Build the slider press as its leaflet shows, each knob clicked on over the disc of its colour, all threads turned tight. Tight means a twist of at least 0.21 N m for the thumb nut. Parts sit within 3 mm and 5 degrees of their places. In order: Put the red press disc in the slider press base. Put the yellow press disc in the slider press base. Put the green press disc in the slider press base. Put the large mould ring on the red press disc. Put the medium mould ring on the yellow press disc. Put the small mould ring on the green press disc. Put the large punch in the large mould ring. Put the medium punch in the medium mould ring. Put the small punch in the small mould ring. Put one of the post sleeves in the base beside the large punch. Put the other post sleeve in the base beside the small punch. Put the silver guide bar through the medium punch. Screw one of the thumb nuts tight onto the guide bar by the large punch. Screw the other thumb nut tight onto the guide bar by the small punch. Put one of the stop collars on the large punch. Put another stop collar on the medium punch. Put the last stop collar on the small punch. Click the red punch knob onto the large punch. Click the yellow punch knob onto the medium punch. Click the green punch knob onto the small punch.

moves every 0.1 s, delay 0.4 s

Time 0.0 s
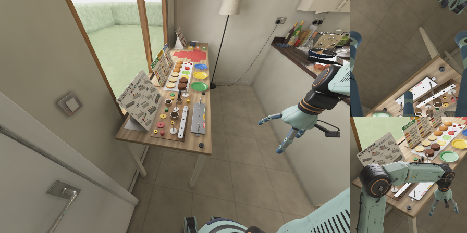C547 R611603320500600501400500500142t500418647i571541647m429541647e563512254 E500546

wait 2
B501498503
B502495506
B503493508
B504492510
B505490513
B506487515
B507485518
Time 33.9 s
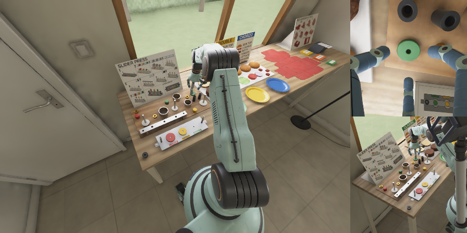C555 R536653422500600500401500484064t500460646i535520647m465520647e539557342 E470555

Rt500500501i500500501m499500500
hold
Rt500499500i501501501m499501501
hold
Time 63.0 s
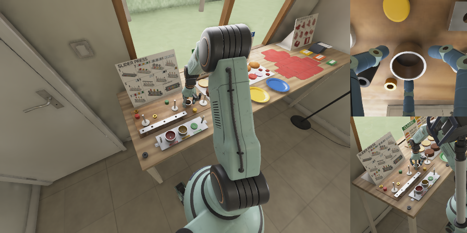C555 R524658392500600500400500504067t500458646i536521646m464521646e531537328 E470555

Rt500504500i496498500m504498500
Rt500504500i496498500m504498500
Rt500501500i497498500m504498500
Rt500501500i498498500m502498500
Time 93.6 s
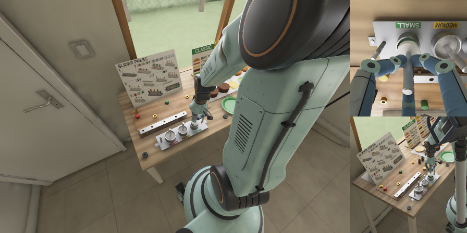C555 R531641345500600500400500504006t500488646i510505646m490505646e537511290 E470555

R500512500
R500513500
R500511500t500508496i491494494m510494494
R500507499
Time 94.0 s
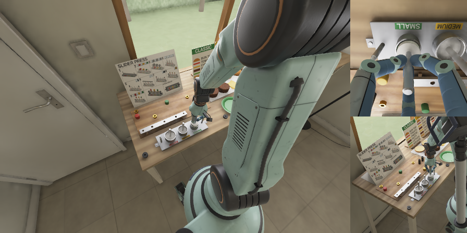C555 R531644345500600500400500504006t500488646i510505646m490505646e536512293 E470555

hold
hold
R500501500t500506497i492496496m507495496
Rt500502499i497498499m503498499
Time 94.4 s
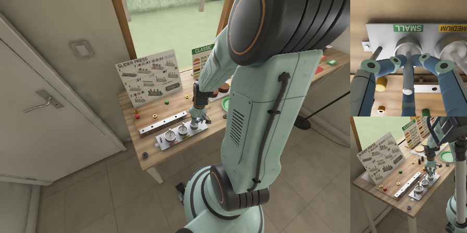C555 R531649345500600500400500504006t500488646i510505646m490506646e536514297 E470555

R500500500t500499500i501500500m499501500
Rt500497500i503502500m497502500
Rt500495500i504503500m496502500
Rt500488500i511507500m489506500
Rt500490500i509505500m491505500
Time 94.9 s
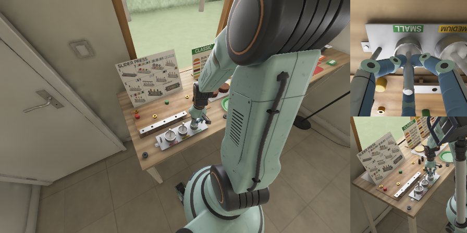C555 R531649345500600500400500504007t500488646i510506646m490506646e535514298 E470555

hold
hold
Rt500500501i501501501
hold
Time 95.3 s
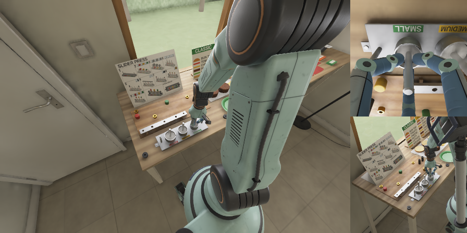C555 R531649345500600500400500504015t500483646i514508646m487508646e535514298 E470555

hold
R500499500
R500493500
R500485500
R500476500
R500469501
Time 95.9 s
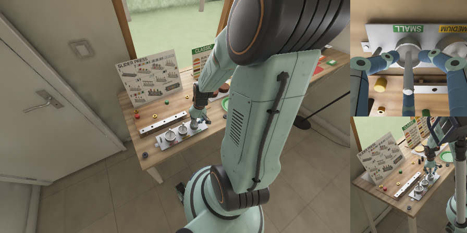C555 R531649345500600500400500504034t500475647i522513647m479512646e535514298 E470555

R501465502
R501467506500501500500
R502480522499502500500
R503494540499503500500
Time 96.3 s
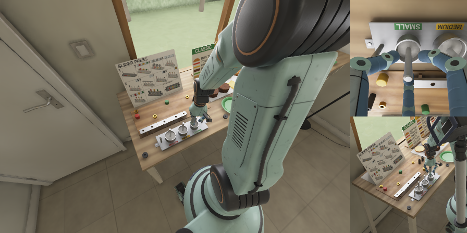C555 R531645345500600500400500504033t500475647i522513647m479512646e536512292 E470555

R504505550500503500500
R505509552500503500500
R505510551500504500500
R505510552501504500500
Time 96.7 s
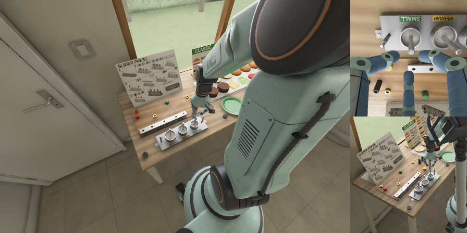C555 R532630350500600500400500506033t500475647i522513647m479512646e538509286 E470555

R505510553501504500500
R504510552501504500500
R504512548501503500500
R504513542501503500500
